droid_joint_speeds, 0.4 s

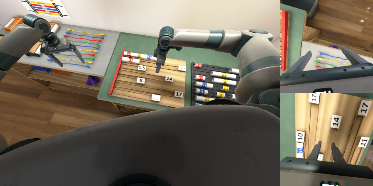R joints 62 46 -83 112 66 -85 -1, 525 -229 895, 1 0 -100, -93 38 -1, 42. L joints 62 45 -66 88 70 -92 39, 648 329 947, 0 0 -100, 0 100 0, 128. Torso joints 833. Base. Head -12 68. Camera 113 -12 1533, 37 -8 -93, -21 -98 0

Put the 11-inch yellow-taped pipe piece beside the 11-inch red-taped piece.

[-0.16, 0.56, -0.03, 0.43, -0.09, 0.17, -0.07, 0.67, 0.00, 0.00, 0.00, -0.01, 0.00, 0.00, 0.00, 0.00, 0.002, 0.000, 0.000, 0.000, 0.00, 0.00]
